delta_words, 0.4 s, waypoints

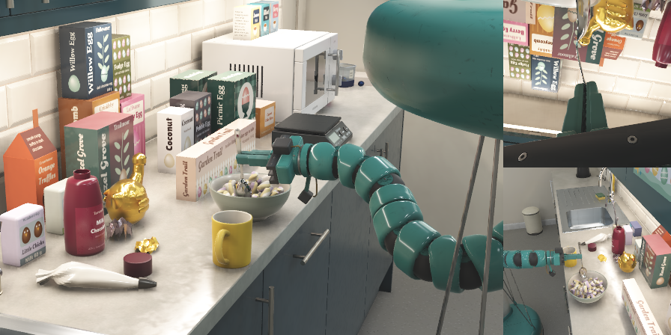R -10 474 1658, -93 8 36, -31 38 -87, 2. Camera 642, 1 29 96, 100 -2 0

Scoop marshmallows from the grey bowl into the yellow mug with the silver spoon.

R down 33 near 2 tipaway 10 tipright 4 close 1
